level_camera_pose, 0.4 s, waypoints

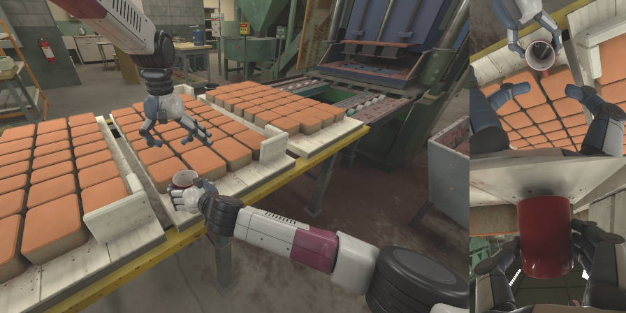R -149 432 453, -55 37 75, -80 0 -59, 71, tips 0 -47 145, 23 40 147, 0 42 147, -23 41 147. L -173 283 466, 0 100 0, -98 0 -17, 48, tips 0 34 129, 23 -102 129, 0 -32 131, -23 -103 129. Camera 1283, 0 57 82, 100 0 0
R463608363445537575420500441071t500500500i500500500m500500500r500500500 L457571367500600500402500483048t500500500i500500500m500500500r500500500

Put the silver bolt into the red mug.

R463611363445538575419500441056t500533494i500482498m500482498r500482498 L458568369499600500402500483048
